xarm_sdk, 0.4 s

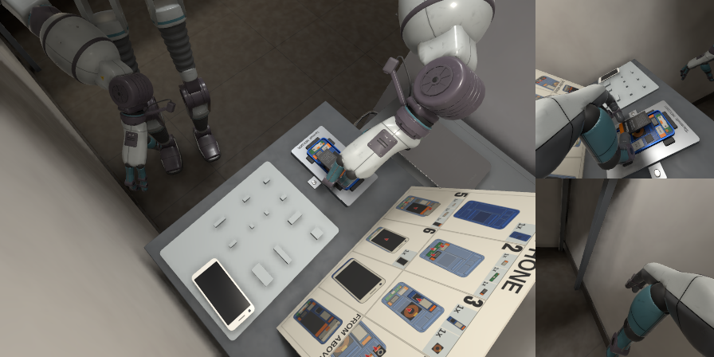R 337 -121 573, 1 1 -100, 82 -57 0, 119, tips 21 -14 152, 30 130 154, 6 130 154. L 660 304 873, -7 -7 -100, -36 93 -4, 13, tips 25 -35 133, 26 -82 136, 9 -55 79. Base. Camera 832 25 1482, -33 19 -93, 38 92 5
right.set_servo_cartesian([337.1, -121.4, 573.1, 180.0, -0.6, 55.4])
right.set_gripper_position(850)
right.move_thumb(21.3, -13.6, 151.9)
right.move_index(29.9, 129.6, 153.6)
right.move_middle(5.8, 130.3, 154.5)
left.set_servo_cartesian([660.1, 303.6, 873.5, -177.7, -5.1, -158.8])
left.set_gripper_position(92)
left.move_thumb(25.0, -35.1, 133.1)
left.move_index(26.0, -81.7, 135.6)
left.move_middle(8.9, -55.2, 79.5)
base.move(0.0, 0.0, 0.0)

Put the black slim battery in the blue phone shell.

right.set_servo_cartesian([337.7, -121.5, 572.9, 180.0, -0.5, 55.4])
right.move_thumb(21.2, -13.5, 151.9)
right.move_index(30.0, 129.5, 153.6)
right.move_middle(5.7, 130.2, 154.5)
left.set_servo_cartesian([657.9, 306.9, 871.8, -176.8, -5.2, -156.3])
left.set_gripper_position(0)
left.move_thumb(25.4, -44.8, 129.7)
left.move_index(28.0, -69.7, 130.6)
left.move_middle(8.9, -56.2, 78.5)
base.move(0.1, -0.1, 0.0)
